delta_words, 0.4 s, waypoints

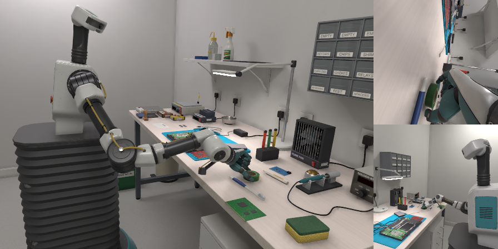R 265 444 943, 78 62 -8, 10 0 100, 47, tips 15 4 123, 15 89 124, 6 44 74, -10 40 66, -22 39 60. Camera 460, 1 26 97, 100 -4 0

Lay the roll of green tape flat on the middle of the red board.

R right 6 down 4 near 1 tipaway 0 close 2t500502497i500498496m500500500r500500500l500500499
